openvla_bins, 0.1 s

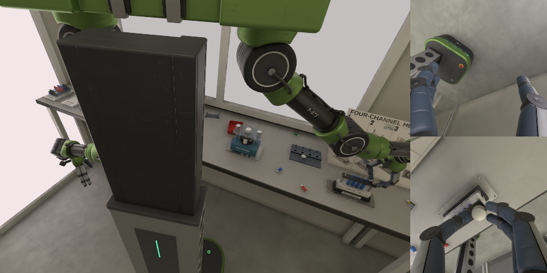R 725 185 914, -3 78 62, 51 55 -66, 24, tips 0 -21 145, 12 19 147, -12 20 146. L -620 200 1152, 19 81 55, -31 -48 82, 126, tips 0 75 145, 12 -74 147, -12 -74 147. Base. Camera 1663, 4 -78 -63

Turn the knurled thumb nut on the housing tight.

128 128 128 128 128 128 52 128 128 129 128 128 128 128 128 128 128 128 128 128 128 128 255 128 128 128 128 128 128 128 128 128 128 128 128
